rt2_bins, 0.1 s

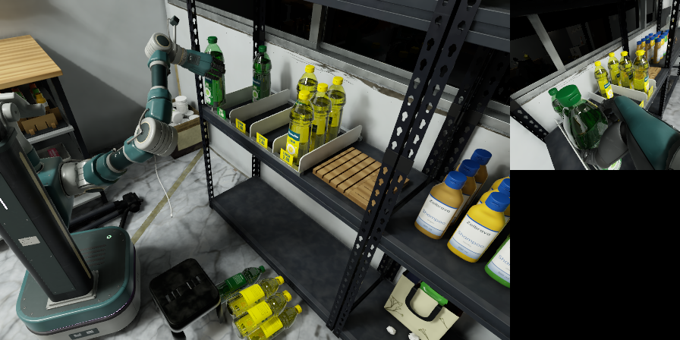R 268 -643 897, 64 -49 -60, -62 -79 -1, 60, tips 14 9 124, 21 84 125, 4 84 125, -13 79 121, -27 81 109. Base. Camera -889 -469 1360, 74 -22 -64, -27 -96 1

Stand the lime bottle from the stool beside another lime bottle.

0 136 109 126 128 128 128 136 128 128 128 128 128 128 128 128 128 128 128 128 128 128 128 128 128 128
